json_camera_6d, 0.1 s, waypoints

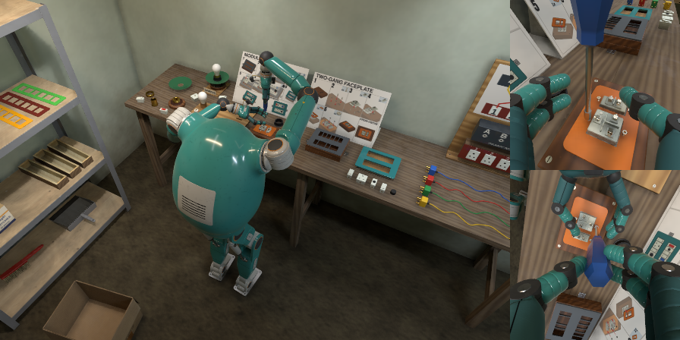R 55 -368 1880, 0 67 75, 9 -74 66, 15, tips 0 -16 145, 12 17 146, -12 16 146. L 49 -280 1975, 94 31 17, -12 73 -67, 49, tips 0 34 145, 12 -32 146, -12 -32 146. Base. Camera 2171, 0 -68 -73
{"right": {"position": [0.055, -0.368, 1.880], "rotation": [-0.996, -0.068, 0.064, 0.094, -0.742, 0.663], "gripper": 0.015, "thumb": [0.000, -0.016, 0.145], "index": [0.012, 0.017, 0.146], "middle": [-0.012, 0.016, 0.146]}, "left": {"position": [0.049, -0.280, 1.975], "rotation": [0.326, -0.606, -0.725, -0.120, 0.735, -0.668], "gripper": 0.049, "thumb": [0.000, 0.034, 0.145], "index": [0.012, -0.032, 0.146], "middle": [-0.012, -0.032, 0.146]}, "base": [0.000, 0.000, 0.000]}

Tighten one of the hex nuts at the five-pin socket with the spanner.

{"right": {"position": [0.057, -0.367, 1.881], "rotation": [-0.828, 0.414, -0.378, -0.560, -0.618, 0.552], "gripper": 0.000, "thumb": [0.000, -0.004, 0.140], "index": [0.012, 0.006, 0.142], "middle": [-0.012, 0.008, 0.143]}, "left": {"position": [0.048, -0.280, 1.975], "rotation": [0.320, -0.607, -0.727, -0.120, 0.735, -0.667], "gripper": 0.050, "thumb": [0.000, 0.034, 0.145], "index": [0.012, -0.033, 0.146], "middle": [-0.012, -0.033, 0.146]}, "base": [0.000, 0.000, 0.000]}
